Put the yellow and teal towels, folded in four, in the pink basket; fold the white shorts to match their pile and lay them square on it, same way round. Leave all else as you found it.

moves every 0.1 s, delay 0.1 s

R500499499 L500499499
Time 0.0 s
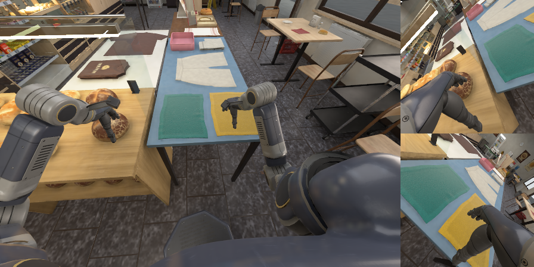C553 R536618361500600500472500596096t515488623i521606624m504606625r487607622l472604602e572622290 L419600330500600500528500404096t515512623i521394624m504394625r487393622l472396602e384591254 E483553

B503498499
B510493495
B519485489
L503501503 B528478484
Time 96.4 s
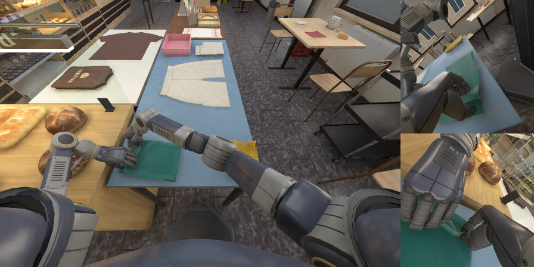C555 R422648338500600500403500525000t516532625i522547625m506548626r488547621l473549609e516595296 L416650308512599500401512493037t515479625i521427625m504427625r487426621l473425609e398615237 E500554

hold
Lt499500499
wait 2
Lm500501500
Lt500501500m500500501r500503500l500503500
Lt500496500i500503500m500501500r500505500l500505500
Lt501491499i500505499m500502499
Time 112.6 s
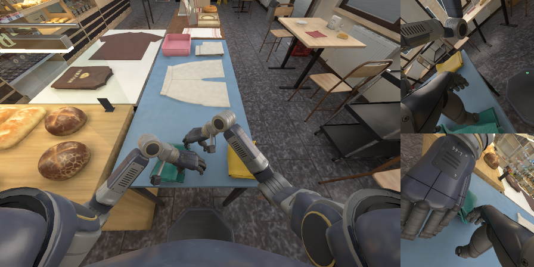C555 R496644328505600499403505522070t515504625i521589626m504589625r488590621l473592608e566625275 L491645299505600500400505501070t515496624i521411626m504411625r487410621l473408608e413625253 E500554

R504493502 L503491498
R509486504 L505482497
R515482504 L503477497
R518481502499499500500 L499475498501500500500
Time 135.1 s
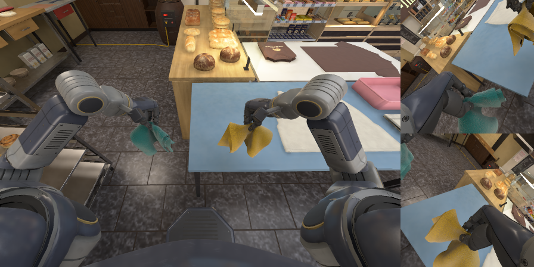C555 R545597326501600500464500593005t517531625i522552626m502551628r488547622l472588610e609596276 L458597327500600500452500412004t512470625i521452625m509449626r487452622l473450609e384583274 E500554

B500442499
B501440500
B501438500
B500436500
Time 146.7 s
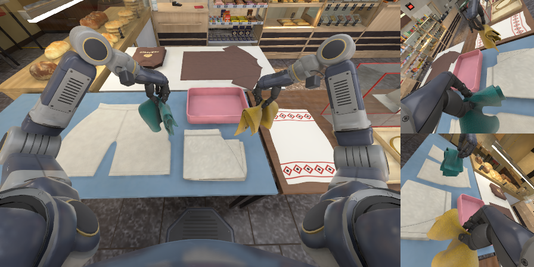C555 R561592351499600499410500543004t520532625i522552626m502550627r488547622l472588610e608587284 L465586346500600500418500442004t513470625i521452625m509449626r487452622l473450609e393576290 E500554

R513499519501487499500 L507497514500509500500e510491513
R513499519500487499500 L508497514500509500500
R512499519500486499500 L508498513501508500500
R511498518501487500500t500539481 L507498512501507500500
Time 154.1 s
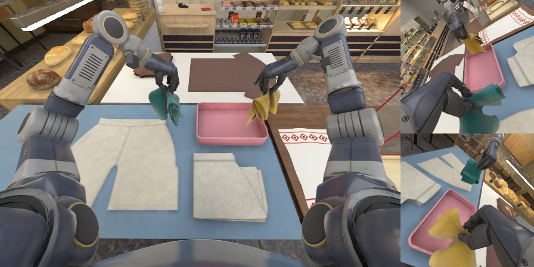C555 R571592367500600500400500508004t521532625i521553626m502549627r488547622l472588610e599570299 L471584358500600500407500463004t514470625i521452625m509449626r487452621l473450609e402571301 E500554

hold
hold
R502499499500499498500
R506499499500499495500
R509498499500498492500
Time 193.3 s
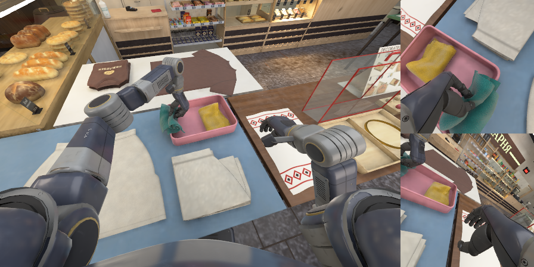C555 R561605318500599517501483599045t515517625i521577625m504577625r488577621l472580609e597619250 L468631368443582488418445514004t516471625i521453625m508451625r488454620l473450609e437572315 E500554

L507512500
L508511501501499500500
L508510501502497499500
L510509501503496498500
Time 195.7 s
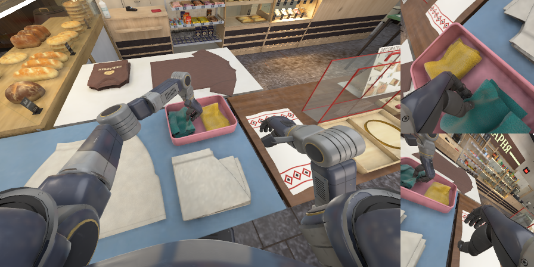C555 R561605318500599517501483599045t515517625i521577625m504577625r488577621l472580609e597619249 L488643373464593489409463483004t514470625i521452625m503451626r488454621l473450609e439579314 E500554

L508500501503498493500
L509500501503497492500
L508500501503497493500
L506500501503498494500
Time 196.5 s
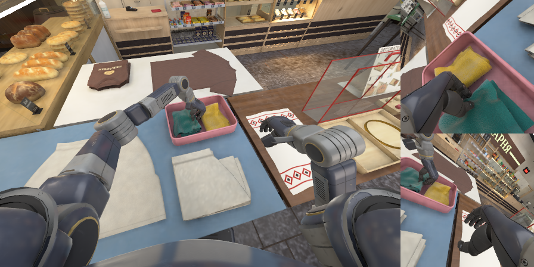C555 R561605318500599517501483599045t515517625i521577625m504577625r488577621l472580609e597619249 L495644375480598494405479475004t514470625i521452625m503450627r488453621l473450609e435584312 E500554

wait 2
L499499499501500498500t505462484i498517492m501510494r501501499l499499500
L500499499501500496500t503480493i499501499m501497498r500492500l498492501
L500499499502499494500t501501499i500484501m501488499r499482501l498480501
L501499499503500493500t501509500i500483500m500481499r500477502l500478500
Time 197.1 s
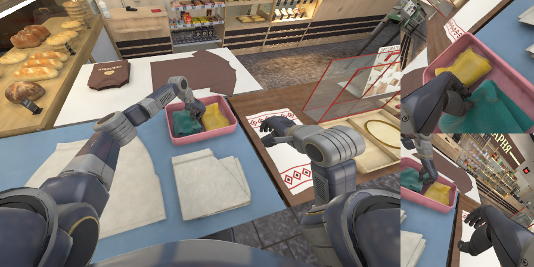C555 R561605318500599517501483599045t515517625i521577625m504577625r488577621l472580609e597619249 L495644375483598495405482475005t514469625i521450626m502448627r488451621l472449610e434585311 E500554

L501499499502500492500t501513500i500480499m501484498r500482500l501484499
L501499500502500492500t501512499i500486498m501487498l501492499
L501499499502500492500t500504500i500494500m501495500
L501499499502500492500m500499500r500499500
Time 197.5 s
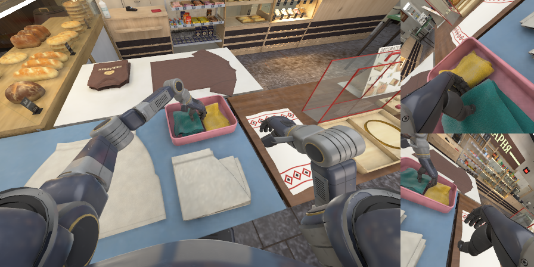C555 R561605318500599517501483599045t515517625i521577625m504577625r488577621l472580609e597619249 L496644375496600499403495475038t515480624i521427625m504427625r487428621l472426610e430590308 E500554

L501499499502500492500t500496500i500499500m500499500r500502500l500502500
L501500499502500493500t500498500i500501500m500501500r500500501l500500499
L501499500503500493500i500501500
L501499499502499494500r500499500e495505496
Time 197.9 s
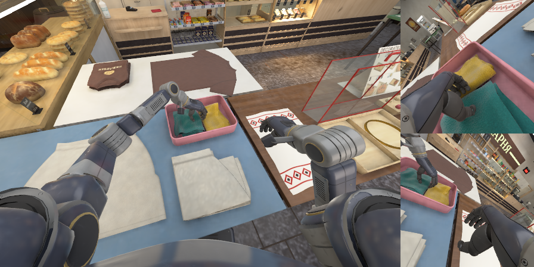C555 R561605318500599517501483599045t515517625i521577625m504577625r488577621l472580609e597619249 L497644376506600501404506474036t515478624i521427625m504426625r487429622l472427609e428593306 E500554

L500499499501499496500m500501500l500499500
L500500499501500497500
hold
hold
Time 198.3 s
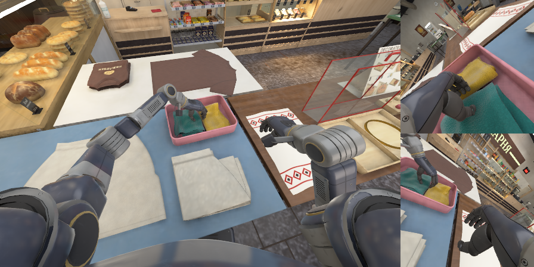C555 R561605318500599517501483599045t515517625i521577625m504577625r488577621l472580609e597619250 L498644376513599504404514474035t515478624i521428625m504428625r487428622l472426609e426595304 E500554

hold
hold
L500499499
hold
L500499499
L500499499
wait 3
L498494498500500501500t500495500i500505500m500505500r500505500l500506500
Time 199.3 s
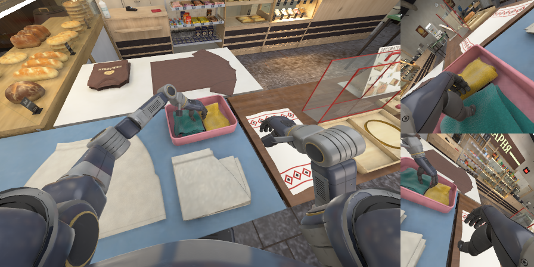C555 R561605318500599517501483599045t515517625i521577625m504577625r488577621l472580609e597619250 L498644376513599504404514474035t515478624i521428625m504428625r487428622l472426609e426595304 E500554

L496488496499500503500
L494483494498501506500i500505500r500505500l500506500
L491482493498501508500t500496500i500505500m500505500r500505500l500505500
L489487492498500509500t500496500i500505500r500505500l500505500
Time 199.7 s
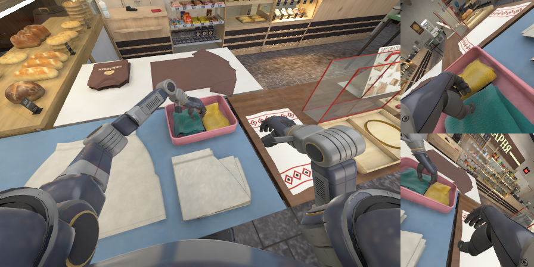C555 R561605318500599517501483599045t515517625i521577625m504577625r488577621l472580609e597619250 L496637374505600502403505475024t515473624i521434626m504433625r487434622l472432609e424591306 E500554

L487493490497500510500t500496500i500505500m500505500r500505500l500505500
L485495487496500512500t500496500i500506500m500505500r500505500l500505500
L484496486496500513500t500496500i500506500m500505500r500505500l500504500
L483497485497500512500t500496500i500506500m500505500r500505500l500505500e493487503
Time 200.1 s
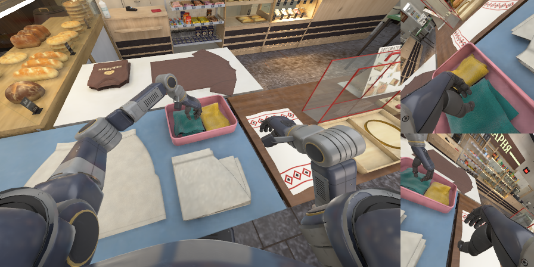C555 R561605318500599517501483599045t515517625i521577625m504577625r488577621l472580609e597619250 L490635370490599497404489475014t515469624i521440626m504439625r487439622l472438609e422587307 E500554

L482498484497500512500t500496500i500506500m500505500r500505500l500504500e493488502
L482499485497500512500t500496500i500506500m500505500r500505500l500505500e495489502
L482500486497500512500t500495500i500506500m500505500r500505500l500505500
L484502487497500511500t499495500m500505500r500505500l500504500
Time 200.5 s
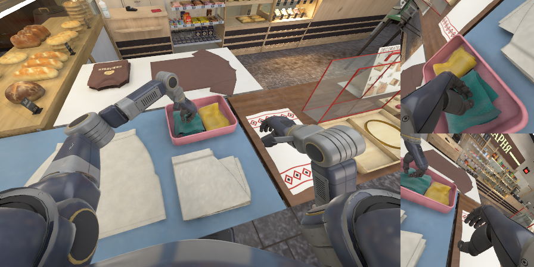C555 R561605318500599517501483599045t515517625i521577625m504577625r488577621l472580609e597619250 L481635363471596493408471475003t516464624i521447626m504445625r487445622l472443609e419582307 E500554

L485505488497500509500t499495500m500504500r500503500l500503500
L486509489497500508500t500495500
L488511491498500507500t501491497i500505498m500502499
L491509493499500505500t502481492i499511495m500505497
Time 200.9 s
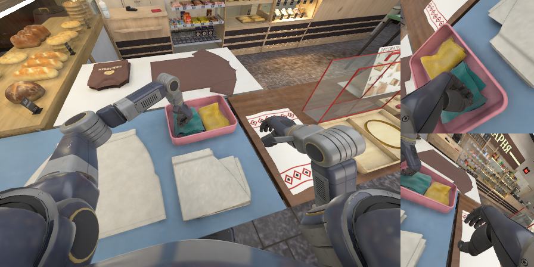C555 R561605318500599517501483599045t515517625i521577625m504577625r488577621l472580609e597619250 L474638358458590489413457477000t515460625i521449626m504449625r487449622l472447609e417581307 E500554

L494506495499500503500t501489495i499507497m500503498
L496503497t501496499i500504499m500501500
Lt501499499i500503499
hold
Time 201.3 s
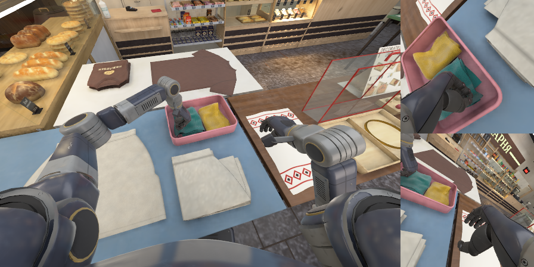C555 R561605318500599517501483599045t515517625i521577625m504577625r488577621l472580609e597619250 L472640357455588488415453477000t514458624i521448626m504450625r487449622l472447609e417581307 E500554

hold
L499501499501500498500
L497503498501500496500
L495505498502500495500t501496499i500499500
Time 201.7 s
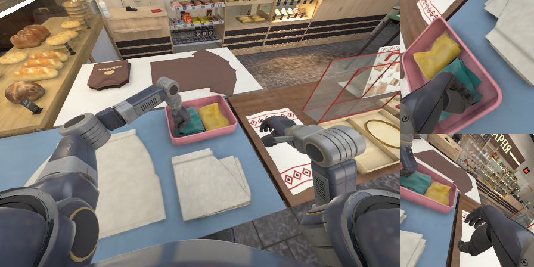C555 R561605318500599517501483599045t515517625i521577625m504577625r488577621l472580609e597619250 L471641357457590488413456477000t514460624i521451625m504451625r487449622l472447609e415583306 E500554

L495507498502500493500
L495508498502500493500
L496507498502500494500t501490497i500505498m500501499r500504500l500504500
L498507498502500496500t503477490i499513494m501505497
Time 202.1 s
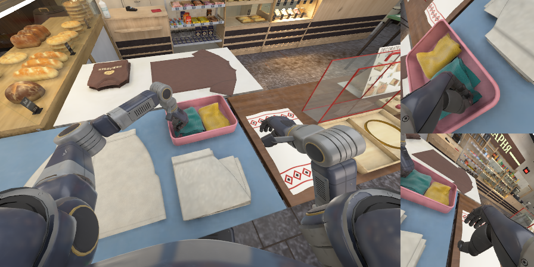C555 R561605318500599517501483599045t515517625i521577625m504577625r488577621l472580609e597619250 L470644357466594491409465476000t514460624i521452625m504451625r487450622l472448609e411587301 E500554

L499507499501500497500t505465481i498519490m501508495
L500505499500500497500
L500503499i500515492r500497500l500497500
Li499519490r500501500l500500501
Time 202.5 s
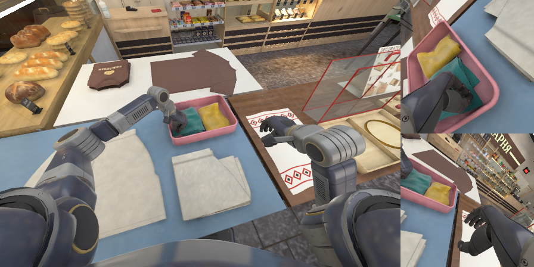C555 R561605318500599517501483599045t515517625i521577625m504577625r488577621l472580609e597619250 L470647356470595492408469476000t512456622i521452625m504450625r487453622l472451609e410590299 E500554

Li498520490r500501500l500501500
Lt507470483l500502500
hold
hold
L501499499501500499500
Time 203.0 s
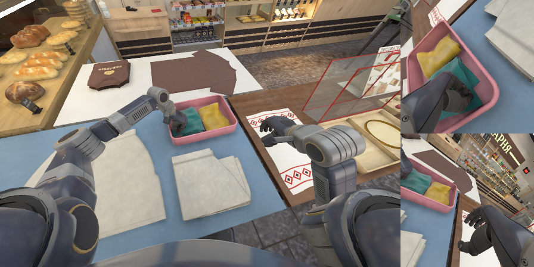C555 R561605318500599517501483599045t515517625i521577625m504577625r488577621l472580609e597619250 L470647356470595492408469476000t513455622i521452625m504450625r487453622l472451609e410590299 E500554

L503500500501500498500
L504500501501500496500e500500500
L506500501502500495500
L506500501502500495500
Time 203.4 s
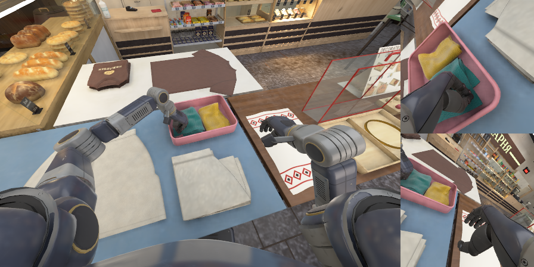C555 R561605318500599517501483599045t515517625i521577625m504577625r488577621l472580609e597619250 L471647357473596493407472475000t513455622i521452625m504450625r487453622l472451609e410590299 E500554

L506500500502500495500
L505499500501500496500
L505500500501500497500
L504500500501500497500
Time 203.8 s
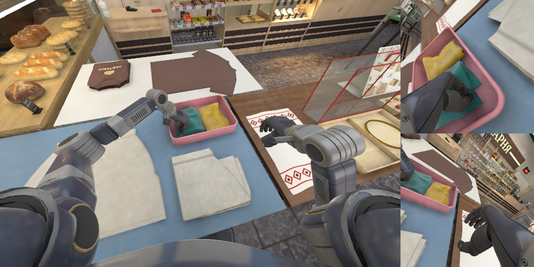C555 R561605318500599517501483599045t515517625i521577625m504577625r488577621l472580609e597619250 L474647358480598495405480475000t513455622i521452625m504450625r487453622l472451609e409592298 E500554

L503500500
hold
hold
hold
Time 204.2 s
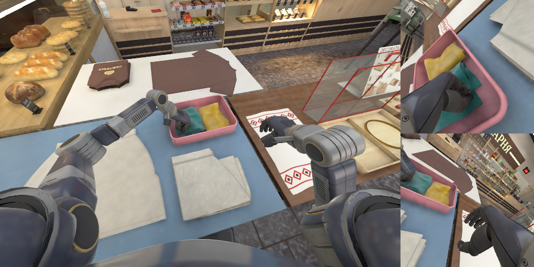C555 R561605318500599517501483599045t515517625i521577625m504577625r488577621l472580609e597619250 L476648358483598496405482475000t513455622i521452625m504450625r487453622l472451609e410593297 E500554

L499497499
L499494499
L500491499
L500489499
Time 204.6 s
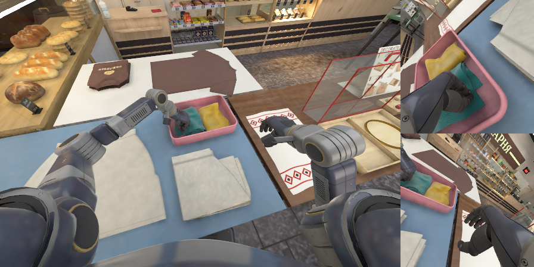C555 R561605318500599517501483599045t515517625i521577625m504577625r488577621l472580609e597619250 L475646358483598496405482475000t513455622i521452625m504450625r487453622l472451609e409593297 E500554

L500489499
L500491499
L500493499
L500495499i498517491r500496500l500497500
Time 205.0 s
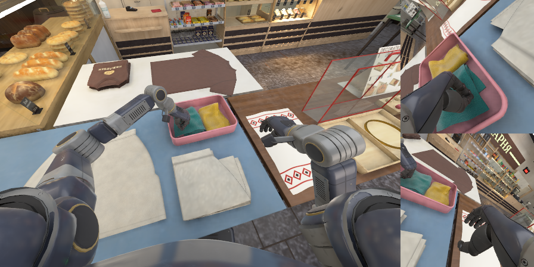C555 R561605318500599517501483599045t515517625i521577625m504577625r488577621l472580609e597619250 L475642358483598496405482475000t513455622i521452625m504450625r487453622l472451609e409591298 E500554

Lt505477489i498512494m500507497l500496500
Lt503485493i500508496m500504498
L499499499t502494497i501504498m499502499
Lt502502500i502500500m500500501
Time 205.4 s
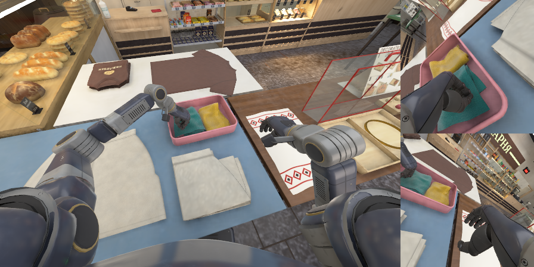C555 R561605318500599517501483599045t515517625i521577625m504577625r488577621l472580609e597619250 L476641358483598496405482475000t513455622i522451625m503449625r487450622l473448609e409591298 E500554

L500499499501500499500t501503500i500499501m500499501r500499500l500499500
L503497499501499497500t500509501i501493502m499492502r500492501l498492501
L505495499501497496500t500522502i501480503m499481502r499480501l498481502
L508493498502495494500t500530501i500471501m500473501r500471500l500472500
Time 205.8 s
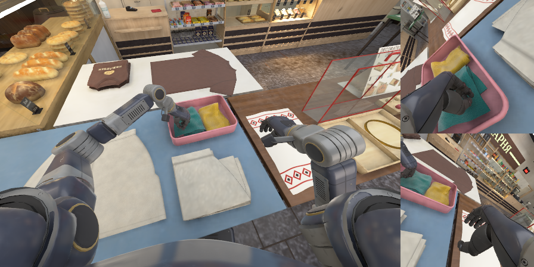C555 R561605318500599517501483599045t515517625i521577625m504577625r488577621l472580609e597619250 L477640358486599497405486472008t513465623i524443627m502441627r487442623l471439611e408592297 E500554

L510492498503494492500t501525500i500475499m501480499
L510492498503494491500i498484498m501487498
L509494498503493492500t501505500i498494498m501493498r500495499l501494499e496507492
L509496498503493492500e496508491
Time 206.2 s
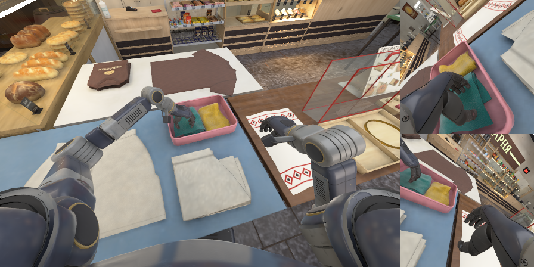C555 R561605318500599517501483599045t515517625i521577625m504577625r488577621l472580609e597619250 L481637358498600500407498464054t514489624i523418626m503421626r487419622l472418610e407595294 E500554

L509497498503493492500r500499500
L508499498503493492500t501499501
L507500498504493492500
L507502497504493493500
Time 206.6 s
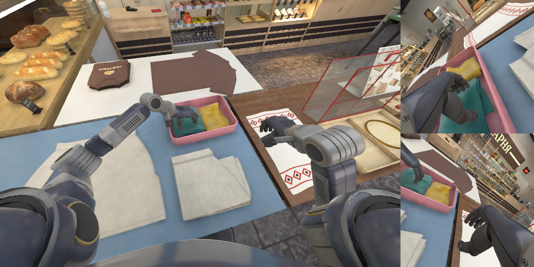C555 R561605318500599517501483599045t515517625i521577625m504577625r488577621l472580609e597619250 L486637358511599506413513453056t515489625i521418626m504417625r487418622l473415609e405601288 E500554

L507504497504493493500i500501500
L506505497505492493500
L506506497505492493500
L505507498504493494500
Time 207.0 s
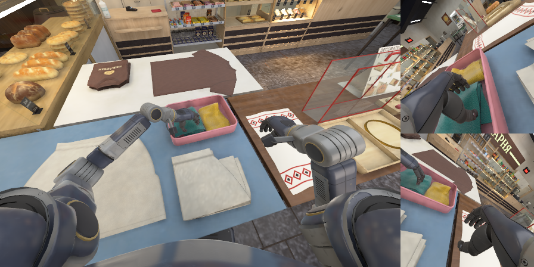C555 R561605318500599517501483599045t515517625i521577625m504577625r488577621l472580609e597619250 L489639357520597514421525444055t515488625i521418626m504417625r487418622l473415609e406609280 E500554

L504507498504494496500
L503505498503496497500
L502503498502497497500
hold
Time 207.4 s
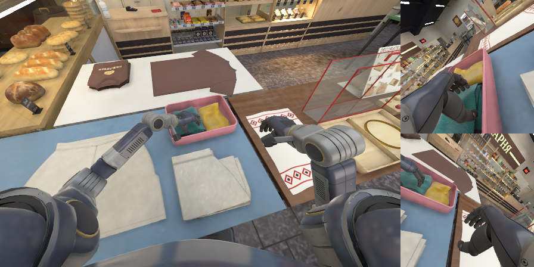C555 R561605318500599517501483599045t515517625i521577625m504577625r488577621l472580609e597619250 L491641357524595520426531441055t515488625i521418626m504417625r487418622l473415609e408613276 E500554

hold
L500500499
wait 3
L499501499500500501500t500498500i500501500m500501500r500501500l500501500
L499503499499499502500t500493499i500504500m500502500
L498504499498498503500t500498500i500502500m500501500l500501500
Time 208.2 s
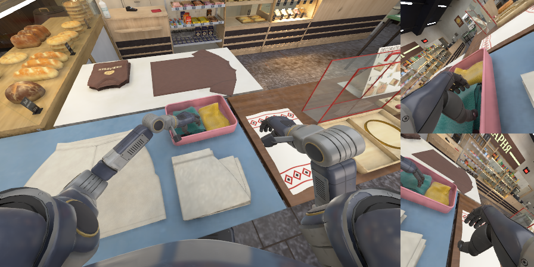C555 R561605318500599517501483599045t515517625i521577625m504577625r488577621l472580609e597619250 L491642357524595520427531440054t515488625i521419626m504418625r487418622l473416609e408614275 E500554

L497505499497498503500t500501500i499500500m500501500e499496505
L497506499497498503500i500498500e499496506
L498507499497498504500i500499500
L498506498497499503500
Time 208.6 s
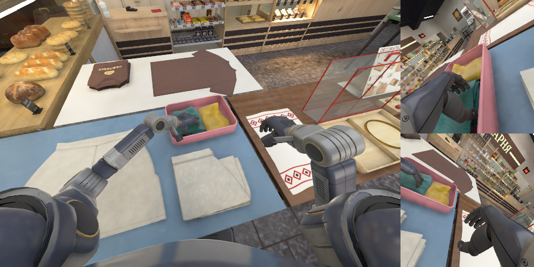C555 R561605318500599517501483599045t515517625i521577625m504577625r488577621l472580609e597619250 L490644357520597517427526437052t515486625i521420626m504419625r487418622l473417609e408613276 E500554

L498504498498499503500
L498503499499499502500
L499502499499499501500
hold
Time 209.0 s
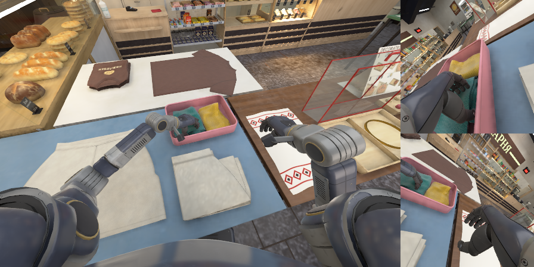C555 R561605318500599517501483599045t515517625i521577625m504577625r488577621l472580609e597619250 L489647356515598514427520434053t515487625i521419626m504419625r487418622l473417609e408613278 E500554

hold
hold
hold
Lm500501500
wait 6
Lm501501500
hold
hold
L499501499m500501500
L499502499502500498500i499500499
L499502499
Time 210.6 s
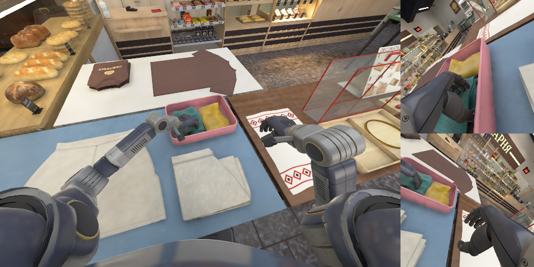C555 R561605318500599517501483599045t515517625i521577625m504577625r488577621l472580609e597619250 L489647356515598514428520434053t515487625i521419626m505419625r487418622l473417609e409613278 E500554

hold
hold
Lm499501500
Lt499501500i500499501m499500501r500499500l500499500
L499501499500501500500t499511499i501489500m499490500r500491500l500492499
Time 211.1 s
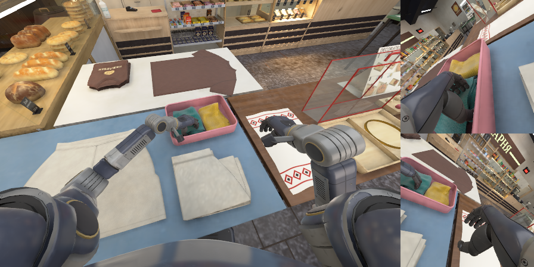C555 R561605318500599517501483599045t515517625i521577625m504577625r488577621l472580609e597619250 L489647357516597515428522434052t515487625i520419625m504419625r487418622l473417609e408614276 E500554

L498502499499504501500t499522499i501479500m500479500r500484500l499485496
L498502499499505501500t500528497i501476498m500472498r500480500l499484494
L498501499499505501500t501528495i500486499m501475497
L497503499499505502500t502521493i500496500m500492499
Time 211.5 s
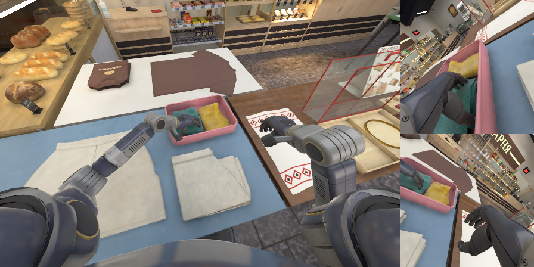C555 R561605318500599517501483599045t515517625i521577625m504577625r488577621l472580609e597619250 L488647356516598513424521438094t514505624i521397624m504396625r487400622l472401605e408612278 E500554

L497502499499505501500t502512495i500502501m500504501l500499500
L498501499499505501500t501503499
L498500499500504501500t501496502m500505501
L498499498500504501500t501491504l500499500
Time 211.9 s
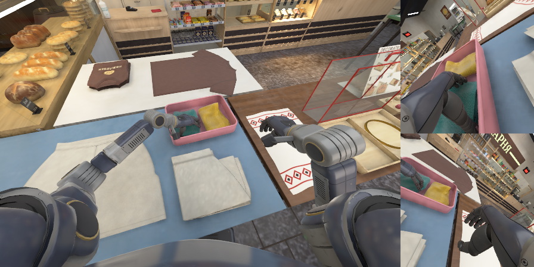C555 R561605318500599517501483599045t515517625i521577625m504577625r488577621l472580609e597619250 L487648356514599510419517443096t516520619i521397625m504395625r487397622l472398604e407610280 E500554

L498500498499504501500t500489504
L498500499499503500500t500489504
L498500499500503500500t499490503
L498500499500503501500t499491502
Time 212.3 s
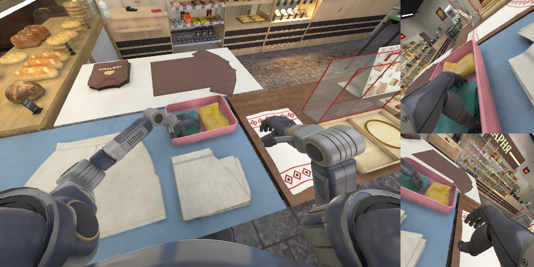C555 R561605318500599517501483599045t515517625i521577625m504577625r488577621l472580609e597619250 L486647356513599508416515447096t517510623i521397625m504396625r487397622l472399604e407608282 E500554

L499501499500503501500t499492501
L499501499500502500500t499495501
L498500499500502500500t499498500
L498500499500502500500t498501499
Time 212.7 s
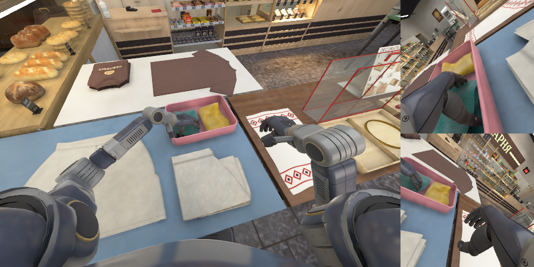C555 R561605318500599517501483599045t515517625i521577625m504577625r488577621l472580609e597619250 L486648356512599507414514451092t516503625i521397625m504396625r487397622l472399604e406607283 E500554

hold
hold
hold
hold
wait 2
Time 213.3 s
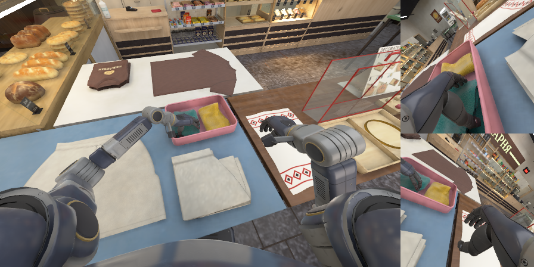C555 R561605318500599517501483599045t515517625i521577625m504577625r488577621l472580609e597619250 L485648356512599507414514452094t516505624i521397625m504396625r487397622l472399604e406607283 E500554

hold
hold
hold
Lt500501500
hold
hold
Lt501500500
hold
hold
hold
hold
hold
hold
hold
hold
hold
Lt501500500
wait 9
L498499499501499498500t500489502i500508500m500506500r500505500l500505503
L497499498503499496500t499484501i500514500m500512500r500511500l500510505e497504491
L497499498503498496500m500512500r500511500l500511504
L497500498t500490500i500512500m500512500r500511500l500511503
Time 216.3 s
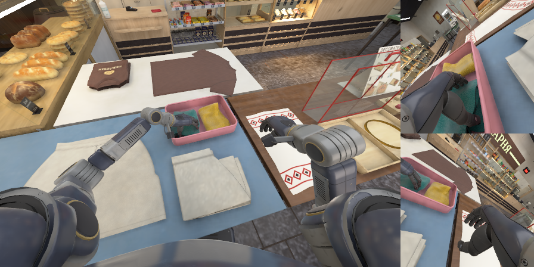C555 R561605318500599517501483599045t515517625i521577625m504577625r488577621l472580609e597619250 L485647355515599509414517451080t515498625i521405625m504402625r487402622l472404607e405608281 E500554

L497500498501499498500t500490500i500513501m500512500r500511500l500512501
L497500498501498498500i500512501m500512500r500511500l500506500
L497500498501498498500t500496500i500505500m500511500r500511500l500504500
L496500498501498499500t500497500i500504500m500505500r500505500l500503500
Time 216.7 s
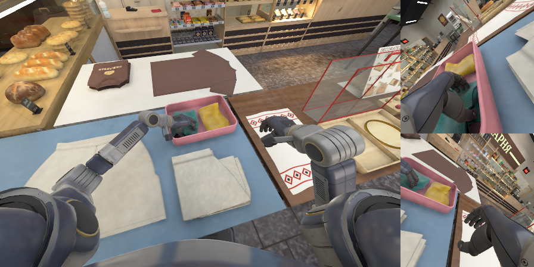C555 R561605318500599517501483599045t515517625i521577625m504577625r488577621l472580609e597619250 L484647355517598511416521449052t515485625i521420626m504417626r487416622l472419609e405610277 E500554

L496500498501498499500t500497499i500505499m500501499r500507500l500506500
L496500498501498498500t501483497i500512498m500504499r500507500l500507500
L496500498501497498500t502472492i499518496m500509498r500508500l500506500
L496500498501497498500t502480495i499512498m500508499l500505500
